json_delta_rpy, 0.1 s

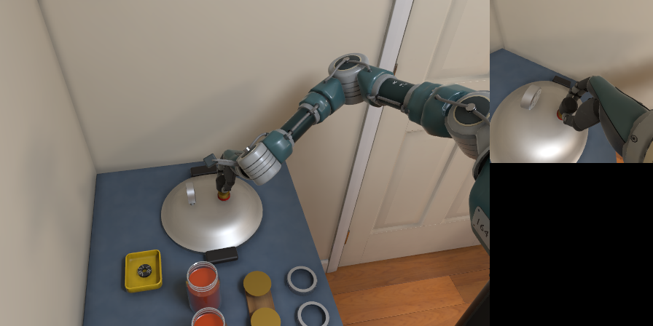R 499 -424 118, 28 -9 -96, -4 -100 8, 30, tips 15 24 124, 24 70 125, 6 69 125, -10 43 56, -22 42 51. Base. Camera 584 342 944, -13 -70 -70, -98 18 0

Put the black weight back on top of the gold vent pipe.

{"arm": {"position": {"x": 0.0, "y": 0.1, "z": -2.1}, "grip": 0.16}}
